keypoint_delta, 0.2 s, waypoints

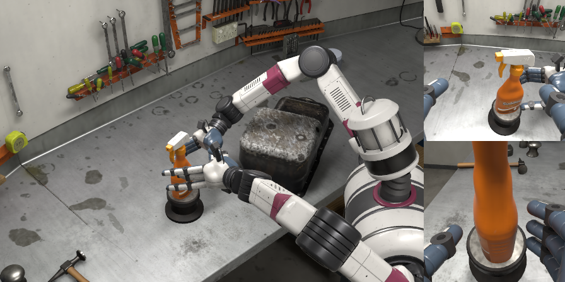R -99 1280 1416, -56 40 -73, -80 -2 60, 70, tips 0 -45 144, 23 43 147, 0 43 147, -23 43 146. L -68 1098 1241, -63 28 73, 76 0 66, 102, tips 0 60 145, 23 -103 129, 0 -59 146, -23 -102 129. Camera 1434, -1 64 77, 100 2 0

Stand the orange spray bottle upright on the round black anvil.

R521480529506500496496500503t500496500i500503500m500502500r500504500 L500500500504500503497500497t500500500i500499500m500500500r500500501
